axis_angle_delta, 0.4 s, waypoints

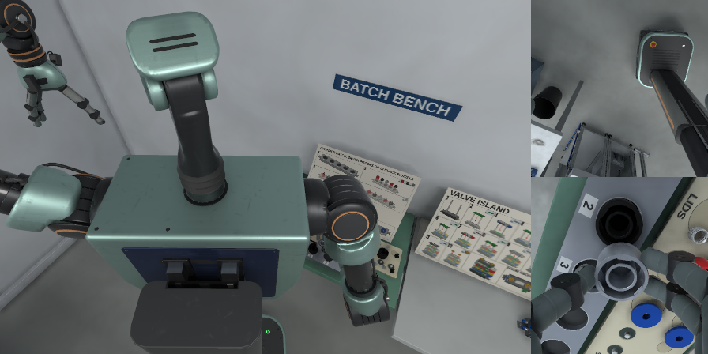R 314 -322 875, 0 0 -100, 100 4 0, 32, tips 0 -25 145, 12 23 146, -12 24 146. L 338 392 1446, 0 0 -100, 0 -100 0, 126, tips 0 75 145, 12 -74 147, -12 -74 147. Base. Camera -235 -92 1882, 66 0 -75, 0 -100 1

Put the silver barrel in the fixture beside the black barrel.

right position: -3.2 -3.0 -1.7; rotation: 0.19 0.94 -0.28 0.2; gripper: 1.7; thumb: 0.0 1.6 -0.6; index: 0.0 -1.3 -0.4; middle: 0.0 -1.4 -0.4
left position: 0.0 0.0 0.0; rotation: 0.76 -0.62 0.20 0.1
base: 0.0 0.0 0.0
